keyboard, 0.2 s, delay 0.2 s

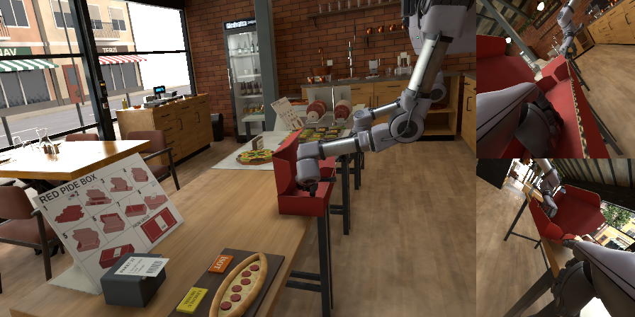R 440 526 1531, -22 97 -13, -83 -26 -50, 33, tips 21 44 80, 30 142 99, 5 43 74, -11 40 66, -27 37 60. L 224 526 1228, 4 95 31, -12 31 -94, 0, tips 22 -44 80, 21 -50 125, 5 -44 75, -11 -40 66, -27 -37 59. Base. Camera 1339, -3 27 96, 99 11 0

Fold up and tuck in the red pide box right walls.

R> a16 r21 s20 i2 q6 l3 index 1 0 -1
